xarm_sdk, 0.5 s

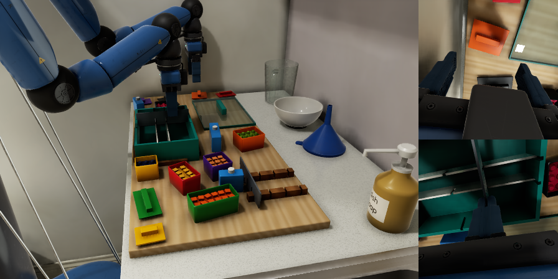R 422 51 95, 0 0 -100, 0 100 0, 2. L 529 357 107, 0 0 -100, 0 -100 0, 94. Base. Camera 370 -827 445, 16 88 -45, 98 -18 -2
right.set_servo_cartesian([421.5, 51.3, 94.7, -179.9, 0.0, -179.9])
right.set_gripper_position(14)
left.set_servo_cartesian([528.9, 357.2, 107.0, -180.0, 0.0, 0.0])
left.set_gripper_position(850)
base.move(0.0, 0.0, 0.0)

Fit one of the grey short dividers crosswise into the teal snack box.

right.set_servo_cartesian([421.0, 50.0, 91.7, -180.0, 0.1, -180.0])
right.set_gripper_position(0)
left.set_servo_cartesian([528.8, 357.3, 107.1, -180.0, 0.0, 0.0])
base.move(-0.1, 0.0, 0.0)
